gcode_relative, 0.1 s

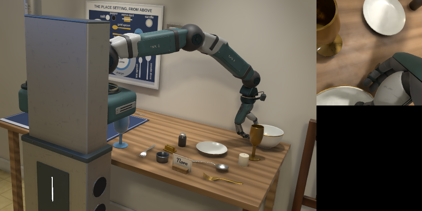R 619 -398 61, 31 -51 -80, -43 67 -60, 31, tips 15 24 124, 21 70 125, 4 70 126. Base. Camera -804 -706 583, 84 46 -29, 50 -87 6

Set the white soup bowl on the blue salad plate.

G91 G1 X0.0 Y0.0 Z0.0 A0.0 B0.0 C0.0 S22.3
